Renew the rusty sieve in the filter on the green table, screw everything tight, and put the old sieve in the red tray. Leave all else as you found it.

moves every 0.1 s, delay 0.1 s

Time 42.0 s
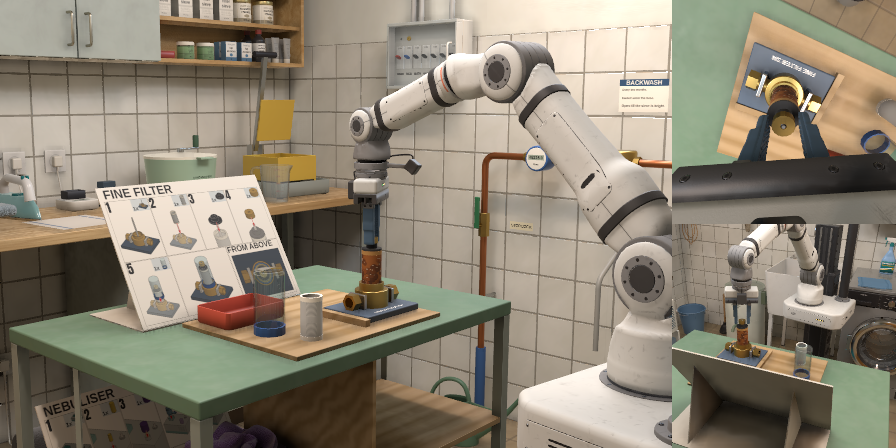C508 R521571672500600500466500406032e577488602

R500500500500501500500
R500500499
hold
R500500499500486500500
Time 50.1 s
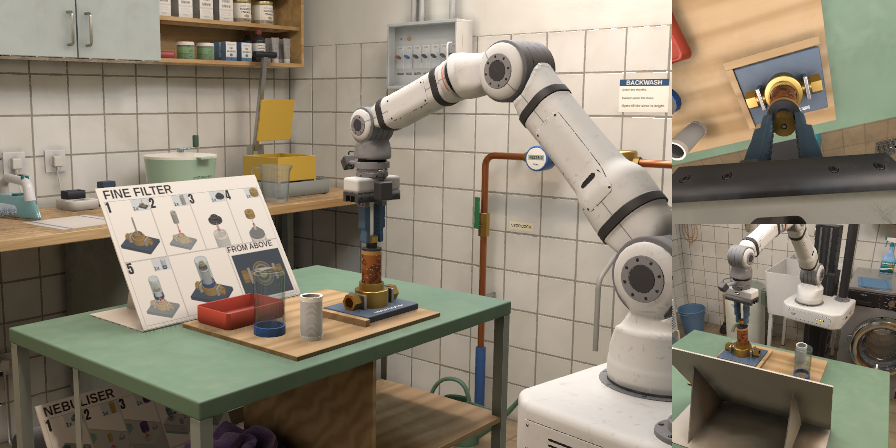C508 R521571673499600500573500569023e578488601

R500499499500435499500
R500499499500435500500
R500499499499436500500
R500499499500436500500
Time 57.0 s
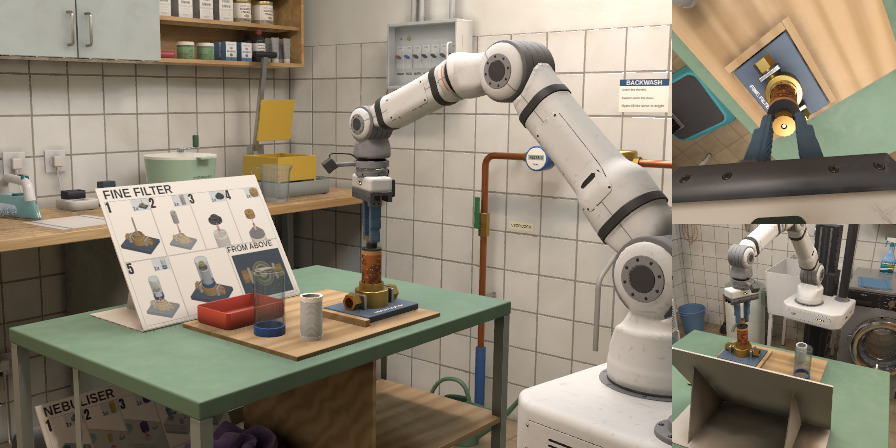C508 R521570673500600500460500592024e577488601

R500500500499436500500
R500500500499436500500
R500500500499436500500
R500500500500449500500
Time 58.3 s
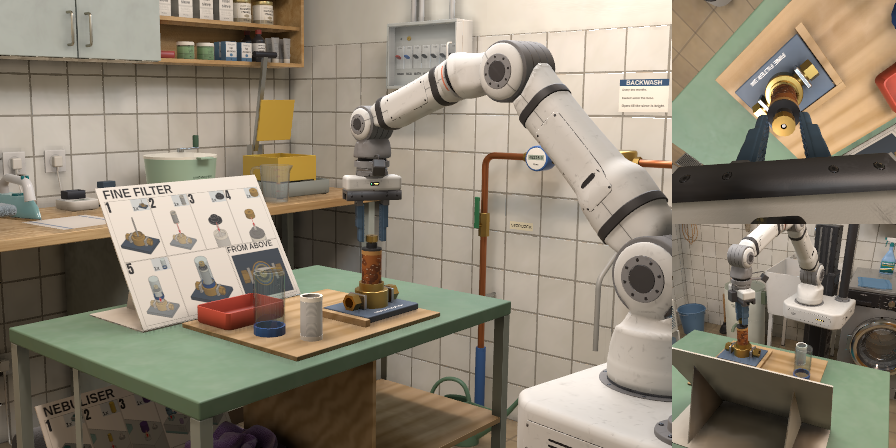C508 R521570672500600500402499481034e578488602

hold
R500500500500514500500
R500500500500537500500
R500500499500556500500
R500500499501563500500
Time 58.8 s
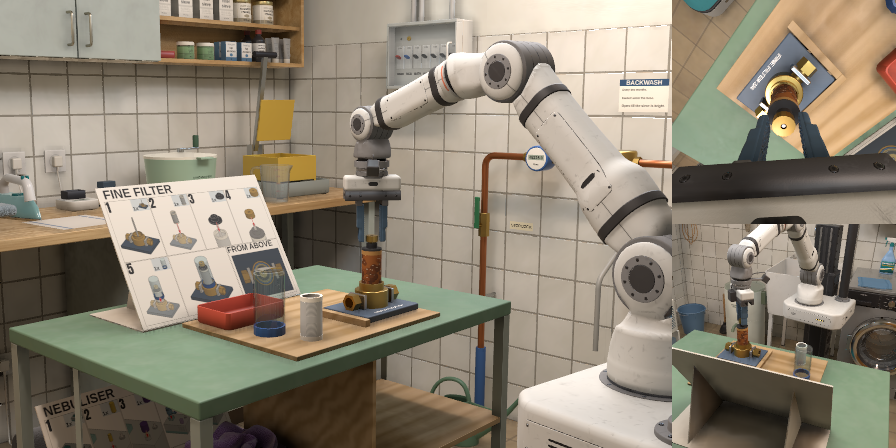C508 R521570673500600500400500502032e578488602

R500500500501564500500
R500499500500564500500
R501500500500564500500
R501500500500564500500
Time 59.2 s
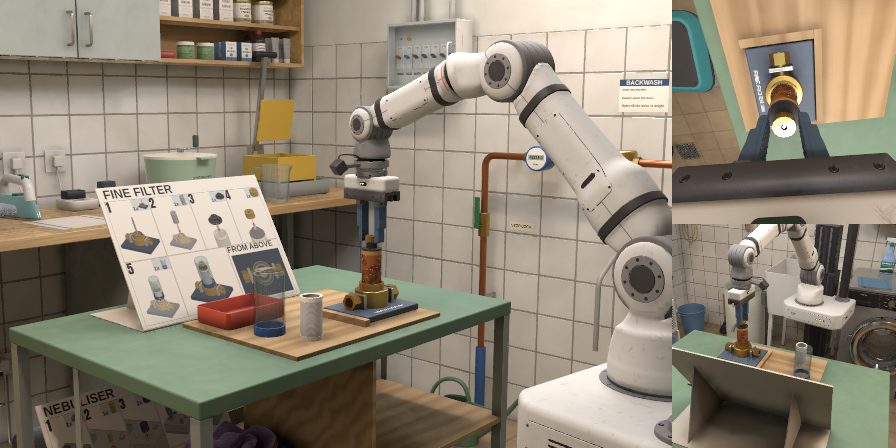C508 R521570672500600500438500578032e577488601

R500500500501564500500
R500499500501564500500
R500500500500564500500
R500499500500564501500
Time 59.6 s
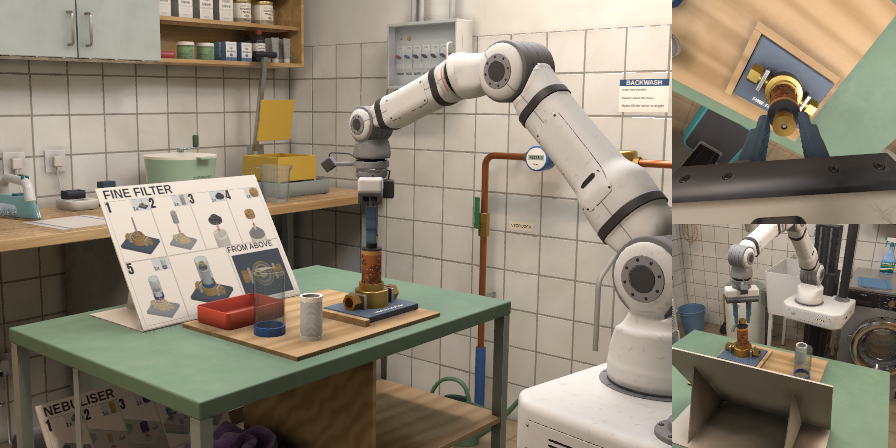C508 R521570672500600500522500598032e577488601

R500500500500564501500
R500500499501564500500
R500500499500564500500
R500500500500564500500
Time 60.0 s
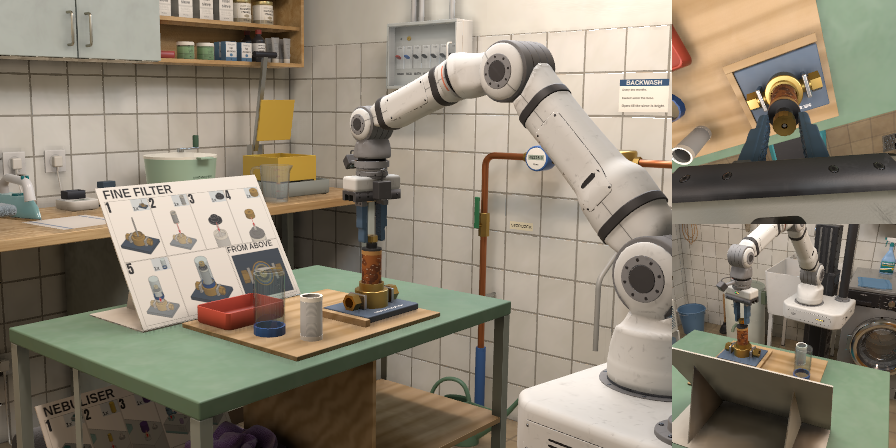C508 R521570672500600500589500545032e577488601

R501499501500564500500
R501499500501564500500
R500500500501564500500
R500500499501564501500
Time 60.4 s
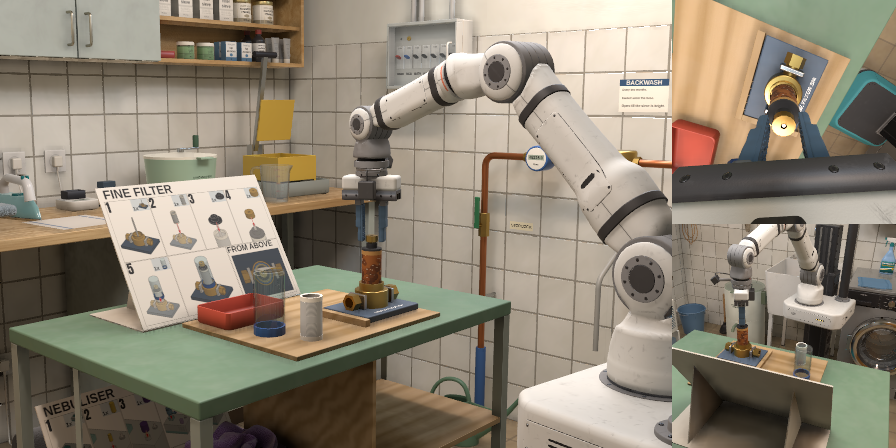C508 R521570673500600500591500459032e577488602

R500500500500564501500
R500499500500564500500
R500500500500564500500
R500500500501564500500
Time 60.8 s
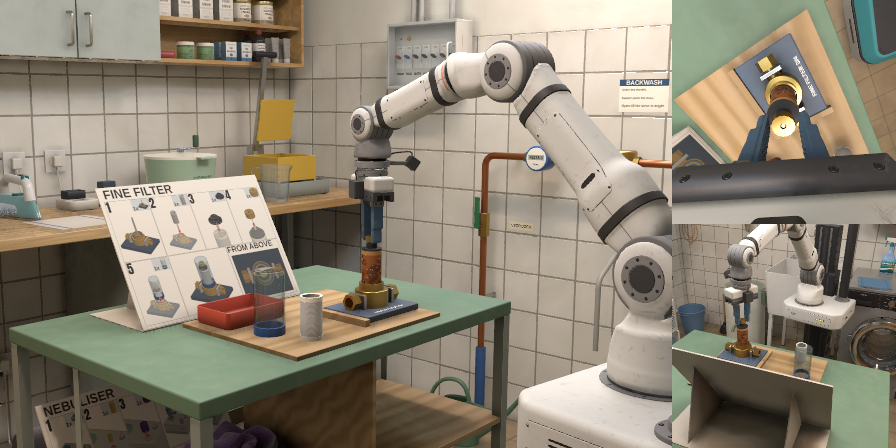C508 R521570672500600499526499403032e577488602

R500500500501551500468
R500499500501527500500
R500500500500508500500
hold
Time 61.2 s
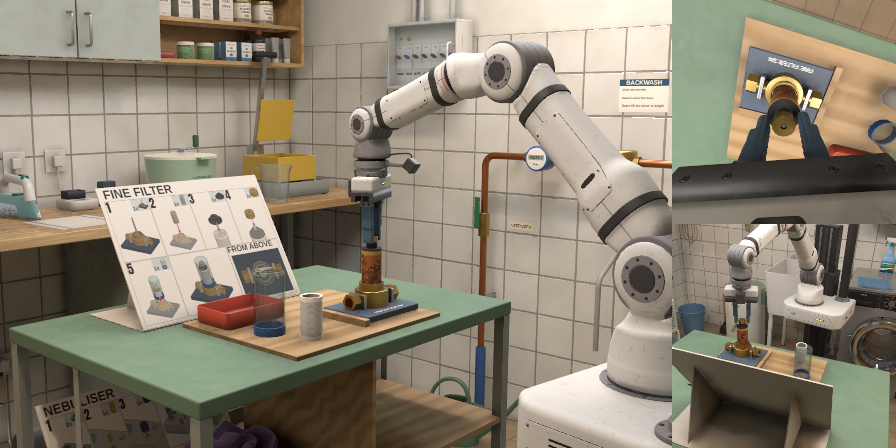C508 R521570673500600500460500409030e577488602

hold
hold
R500499499500487500500
R500499499500463500500
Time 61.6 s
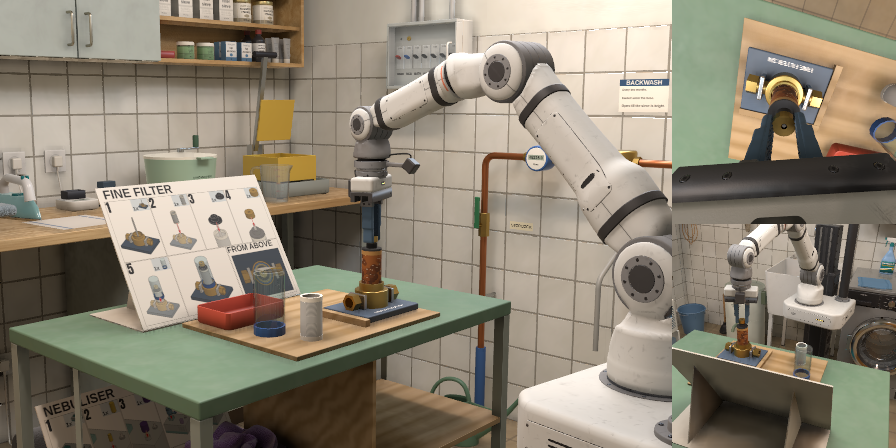C508 R521570673500600500459500409023e577488602

R500499499500444500500
R500499499499437500500
R500499499499436500500
R500499499499436500500
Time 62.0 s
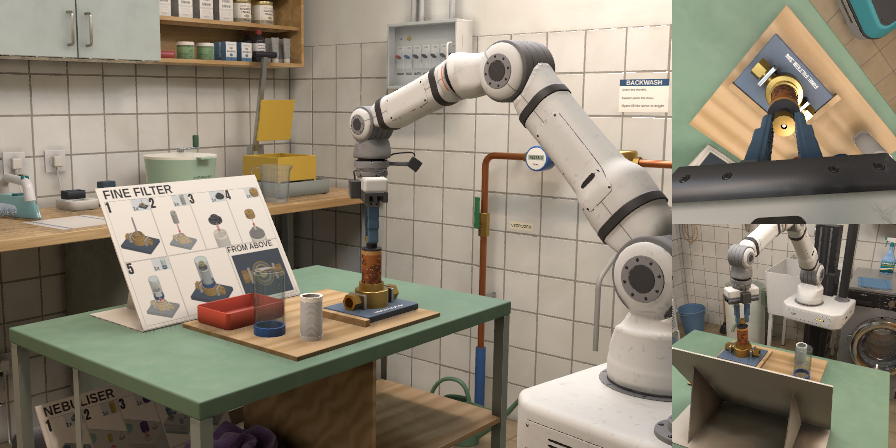C508 R521570673500600500522500402023e578488601

R500499499499436499500
R500499499500436499500
R500499499499436499500
R500499499499436499500
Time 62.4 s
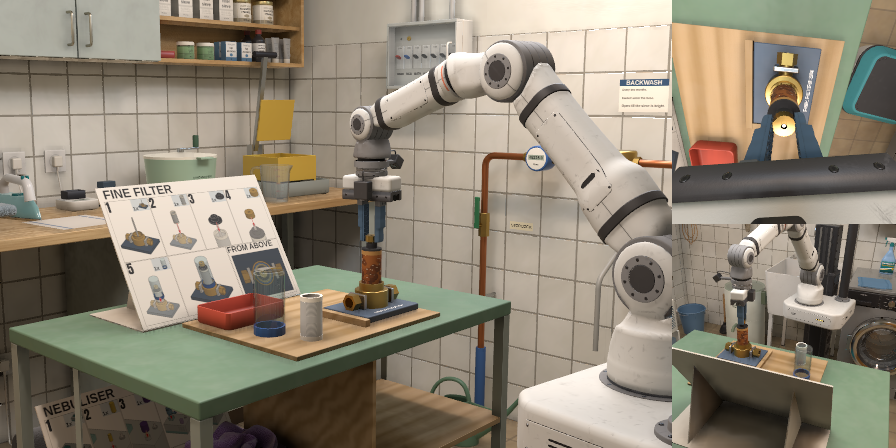C508 R521570673500600500590500456023e578488601

R500499499499436499500
R500499499499436500500
R500499499499436499500
R500499499500436499500
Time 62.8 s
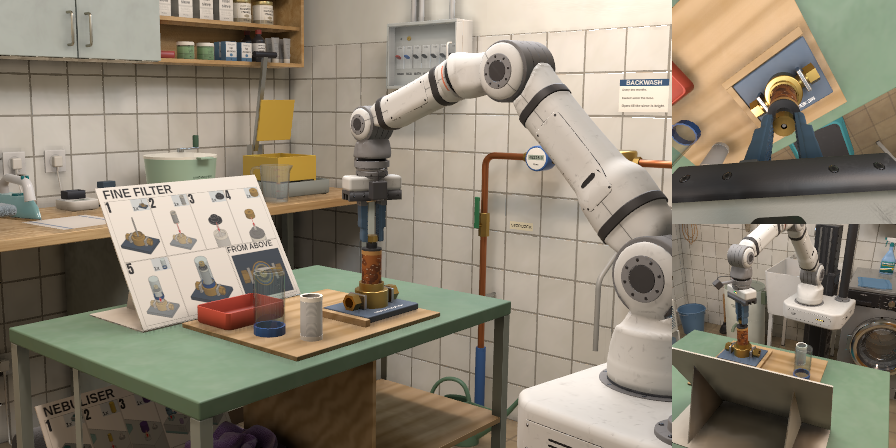C508 R521570673499600500591501541023e578488601

R500499499500435500500
R500499499500435500500
R500499499500436499500
R500499499499436499500
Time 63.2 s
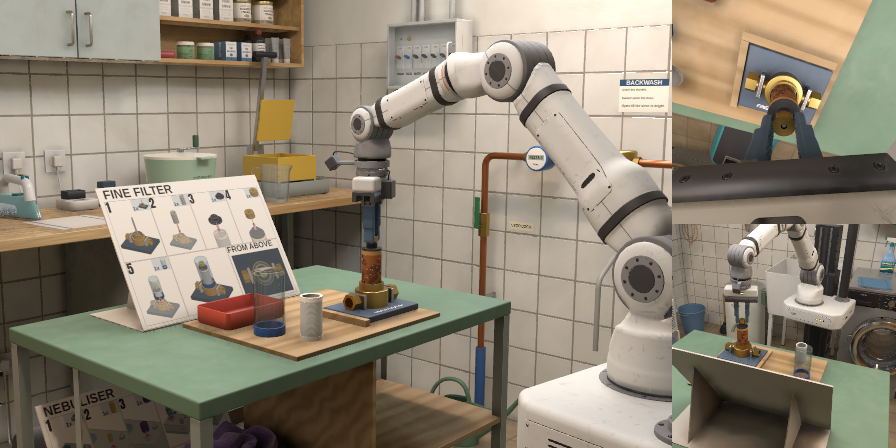C508 R521570673499600500525500597023e578488601

R500499499499436499500
R500499499499436500500
R500500500500436500500
R500500500500436500500
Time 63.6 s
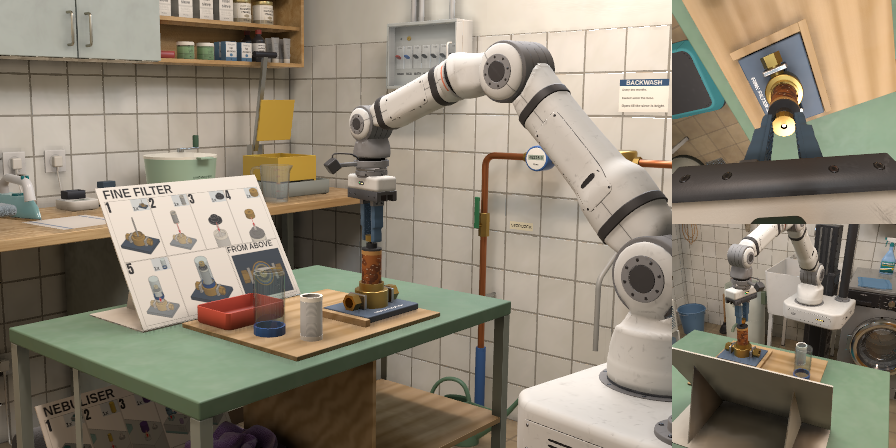C508 R521570672500600500441500581023e577488602

R500498500500436500500
R500496500499436500500
R500496499499449500500
R500498500500473500500
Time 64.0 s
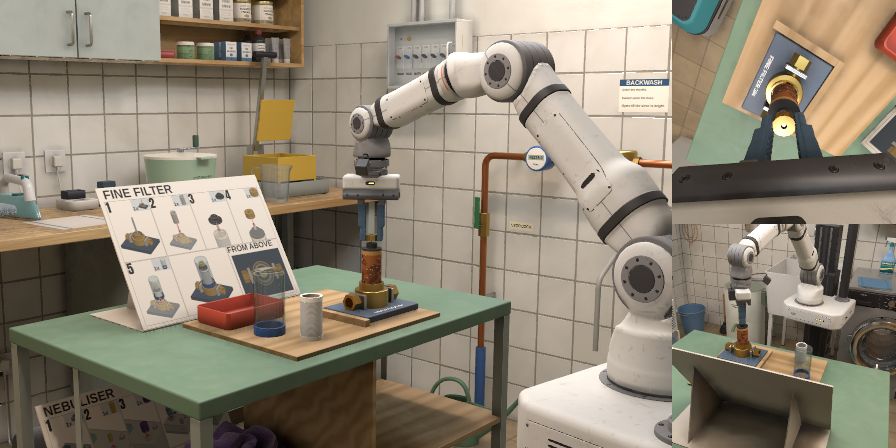C508 R521569672500600500400500505023e578488601

R500499500
hold
R501499500500500500500
hold
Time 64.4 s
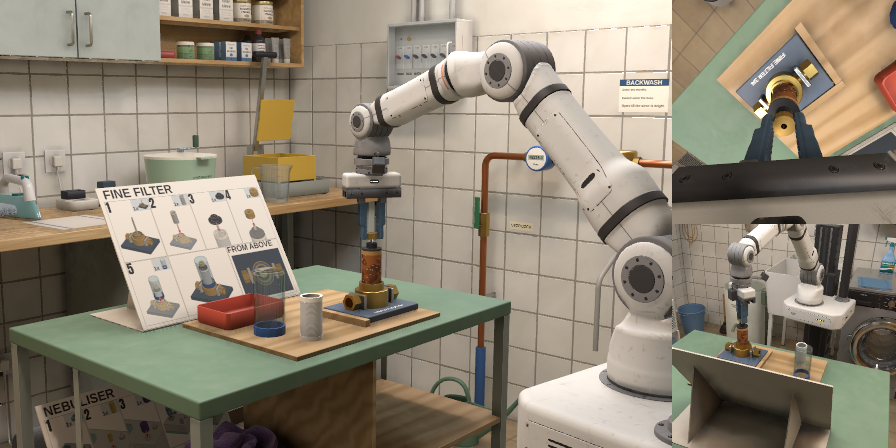C508 R521569672500600500402500481023e578488601

R500498500
R500492500
R499485500500503500500
R494478501500520500500
R486477503500539500500
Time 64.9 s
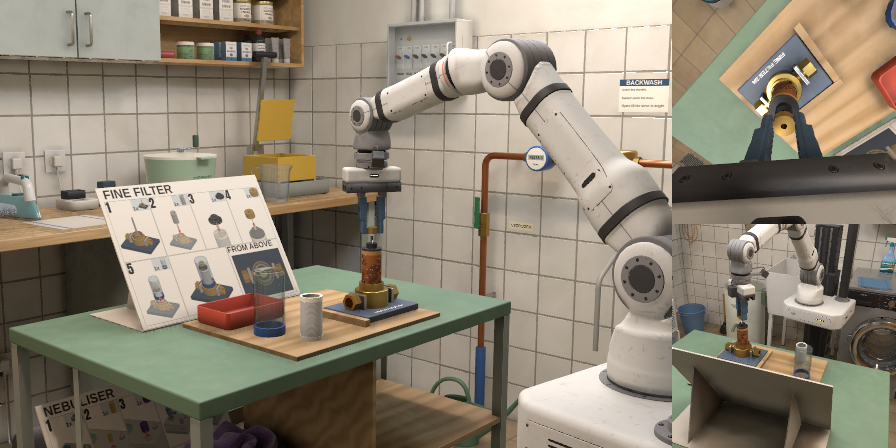C508 R521565673500600500401500484023e578487601

R475491506500550500500
R467509509500552500500
R463528510500551500500
R463538510501551500500
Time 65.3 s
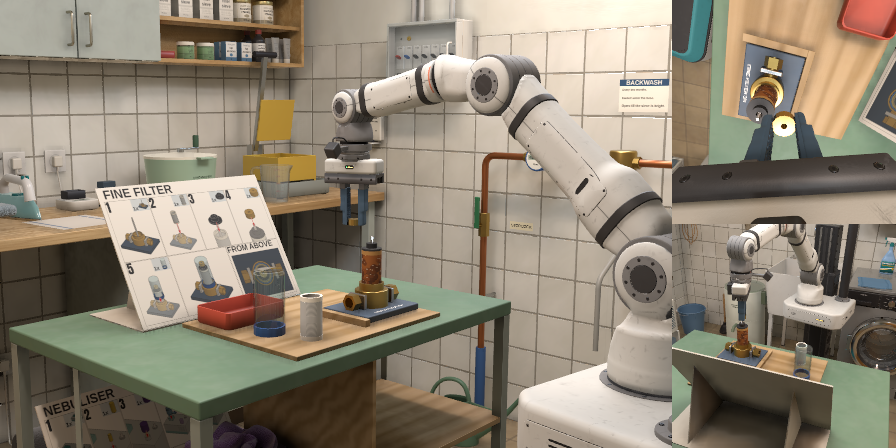C508 R510563675500600499413500550023e572493604

R467546509501552500500
R470549508501552501500
R475552507501552501500
R480553506501553501500
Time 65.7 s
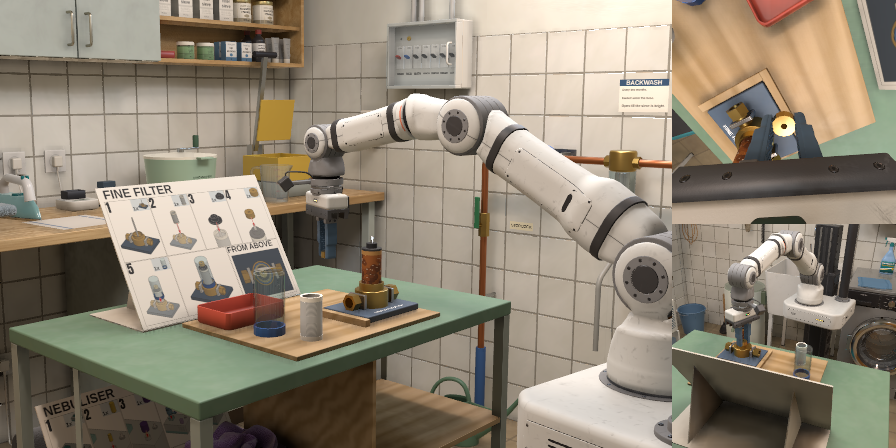C508 R497582679500600500467500594023e562510611

R486551504501554501500
R491547502500554501500
R496534501500554501500
R498524500500551500500
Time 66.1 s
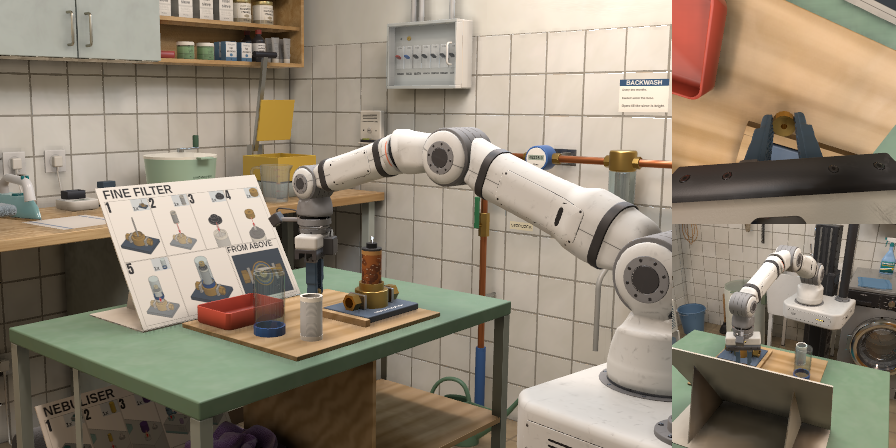C508 R492602680500600500540501592023e556523614

R500513500501534500500
R500507499
hold
R500501500500500500500
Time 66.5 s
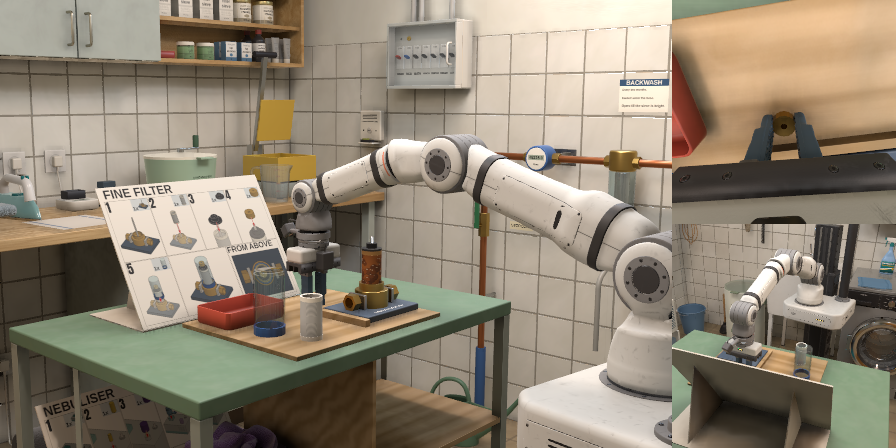C508 R492607680500600500572500569023e555526615

hold
hold
R500501500500500500517
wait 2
R500501500
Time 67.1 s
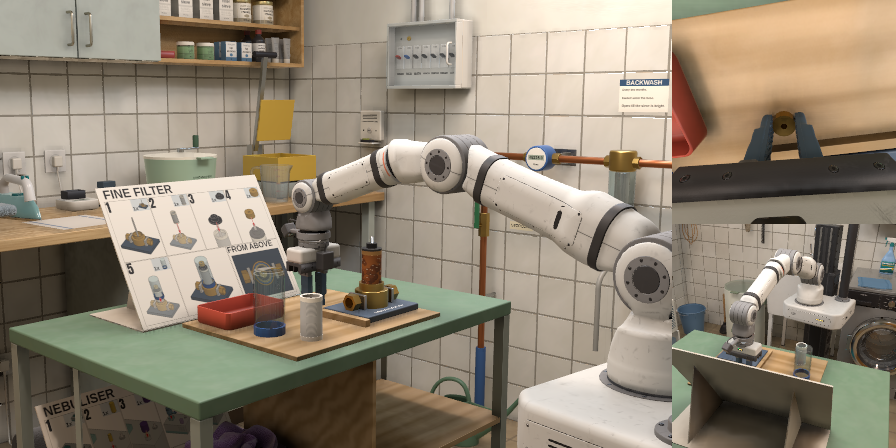C508 R492607680500600500572500569028e555526615

hold
hold
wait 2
R500489500501500500494
R501476499502500501500
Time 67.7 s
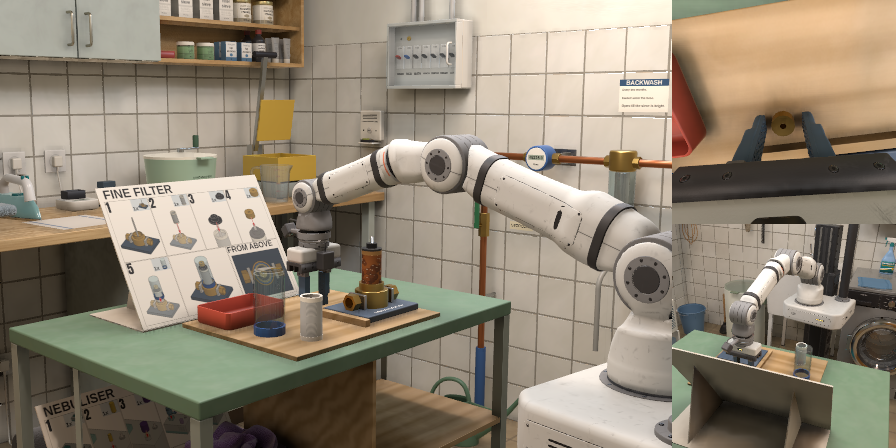C508 R492607680500600500572500569040e555526615

R505457498504500504500
R511446497506501507500
R518439496508501508500
R526440493509502508500
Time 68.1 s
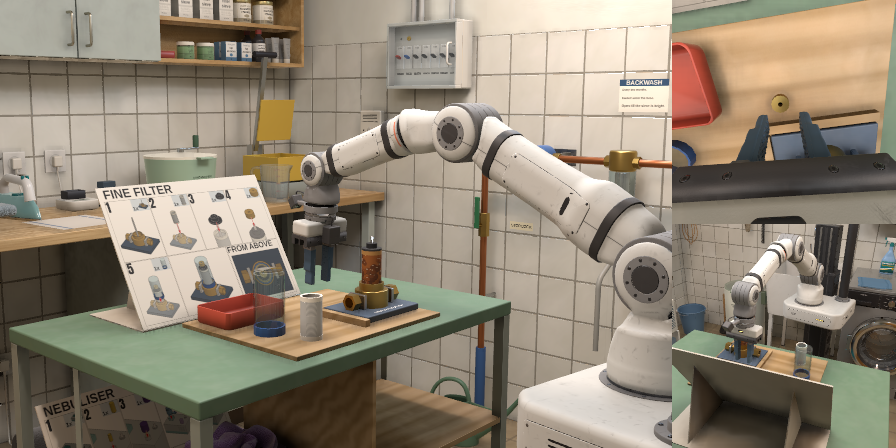C508 R495590680493600506573501569034e560513611

R534445491509503508500
R540450490509504508500
R544459489508504507500
R543469488507504506500
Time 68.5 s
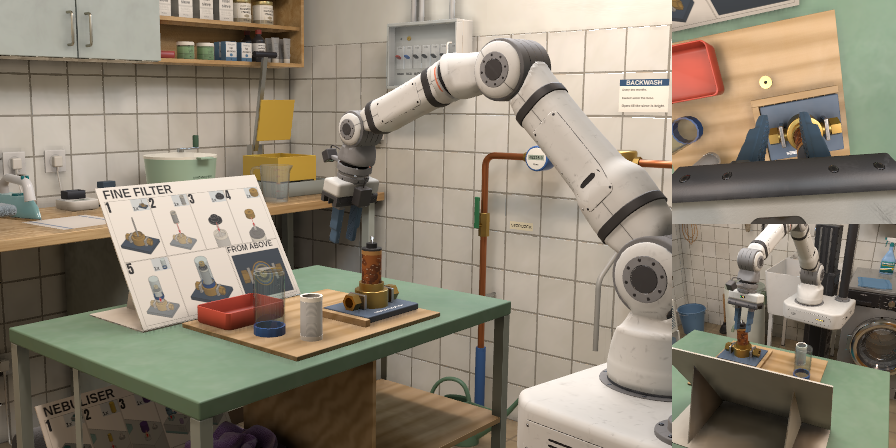C508 R508568676483596520576500565034e575487599

R533486491505504504500
R521499494504502503500
R509505498502501501500
hold
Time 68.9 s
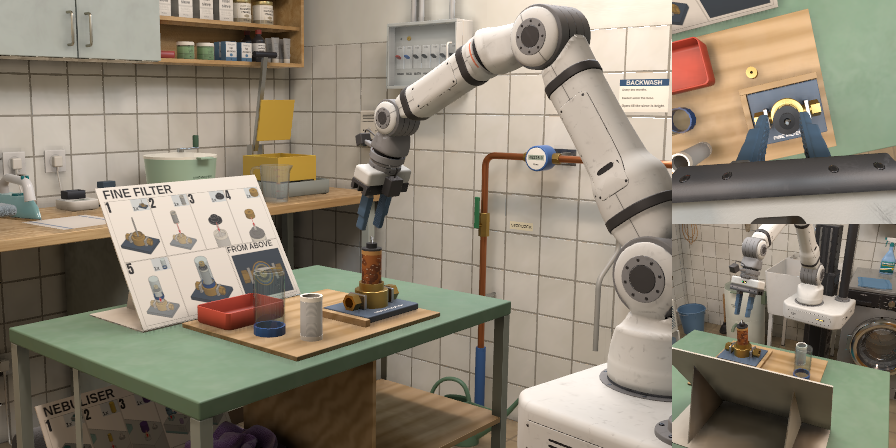C508 R520564673478594527578500562034e587475589

R500500500
hold
hold
R500512501
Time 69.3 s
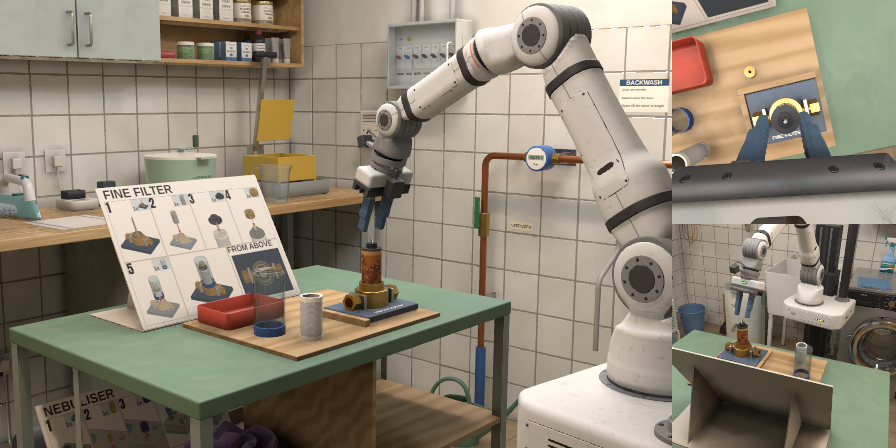C508 R520564673478594528578500562034e588475588

R499523502
R499524502
R499515501
hold
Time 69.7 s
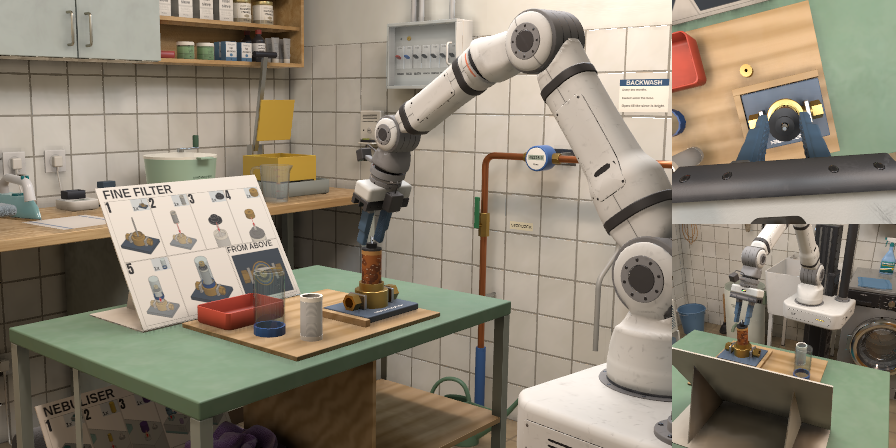C508 R520571674478594528578500562034e586477591

R500502499
hold
R500500500500500500466
hold
R501500500
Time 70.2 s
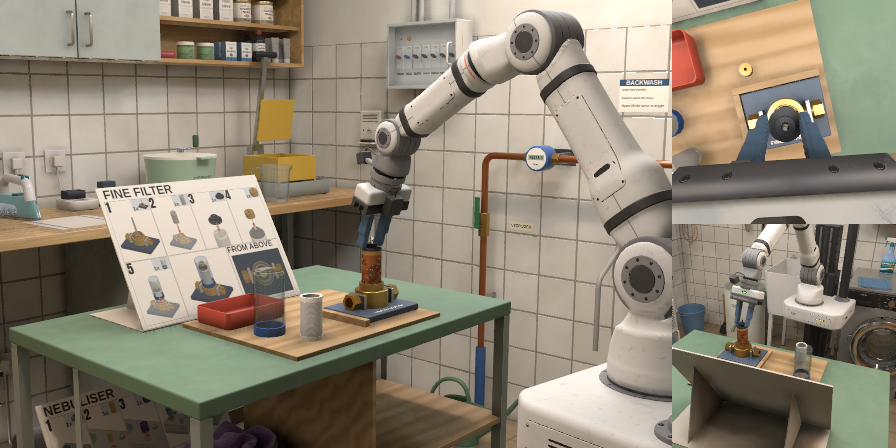C508 R520572674478594528578500562034e586477591

hold
hold
hold
hold
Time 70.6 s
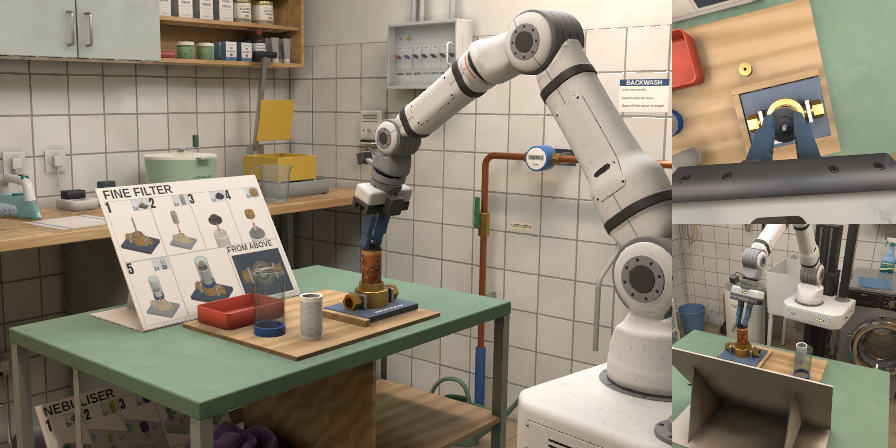C508 R520572674478594528578500562020e586477591

hold
R500490500
R499480500
R498469501
R494467502
R484480507500498500500
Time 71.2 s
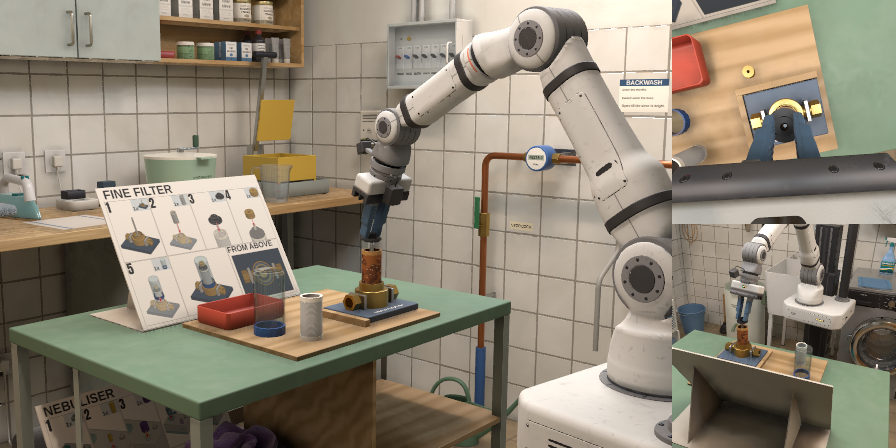C508 R520566674478594528578500562020e587476589

R472499511500497500500
R462522515499497500500
R456535517500497500500
R456543516500496500500
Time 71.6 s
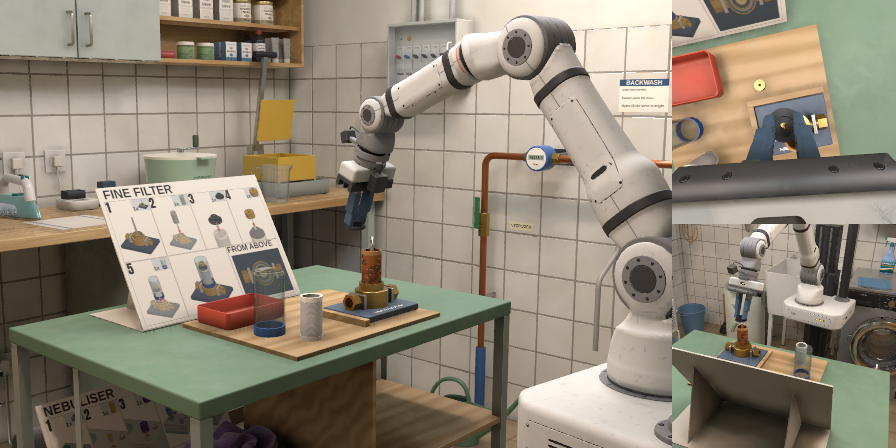C508 R510563678478594526577500564020e581481594

R458546516501496501500
R460548516501497501500
R461549515501497501500
R463549514
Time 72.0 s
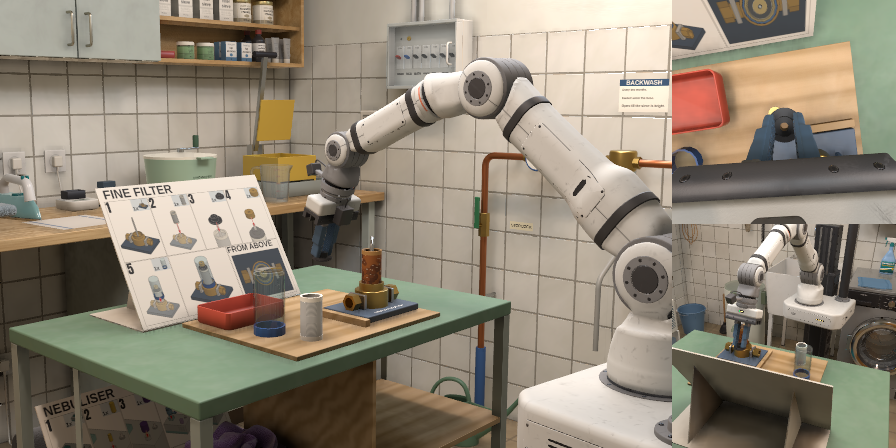C508 R493581684476594525573500568020e568497604

R467546513500498501500
R476537509
R485527506500499500500
R493515503501499500500
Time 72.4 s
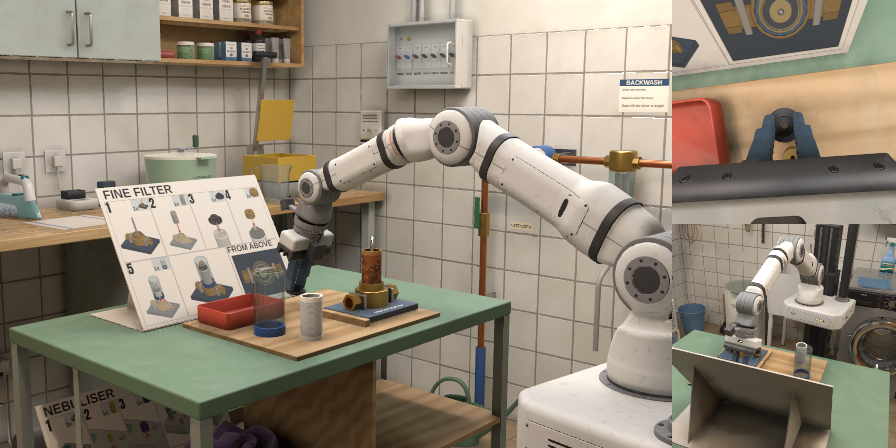C508 R480600689476594524572501570020e557516611

R498508501
R500504500
hold
hold
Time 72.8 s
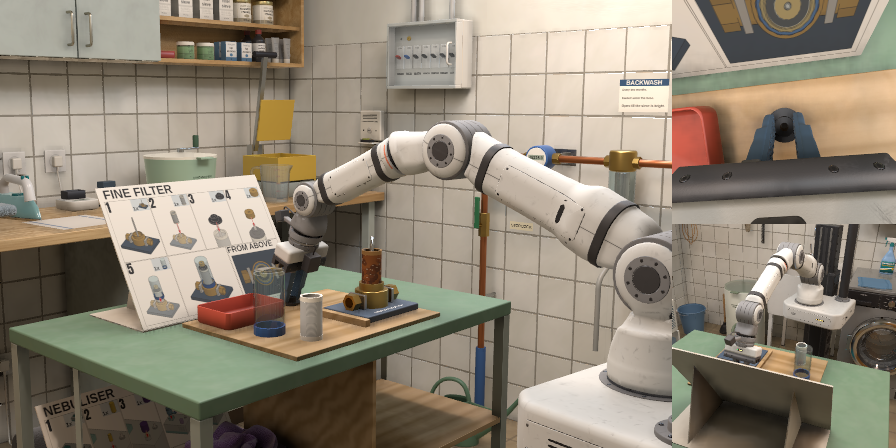C508 R479604689475594525571500571020e556520612

hold
R500500500500500500514
hold
hold
hold
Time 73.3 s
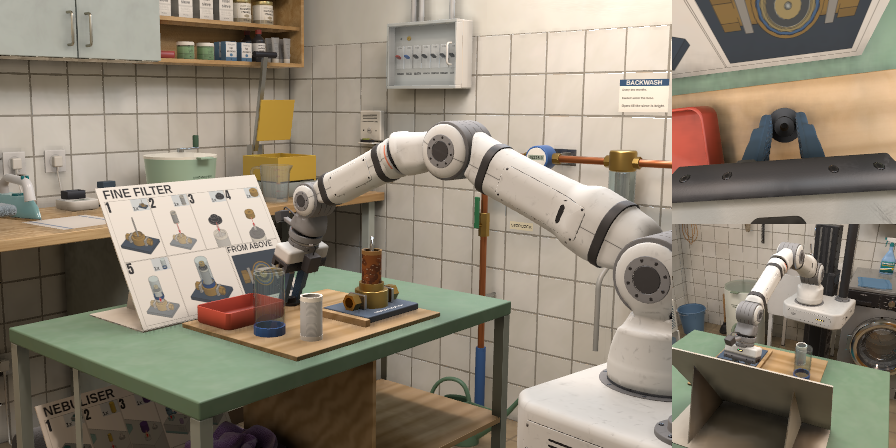C508 R478605690475594525571500571031e556520612

hold
hold
R503489499500500500526
R507477497
R519463492500501501500
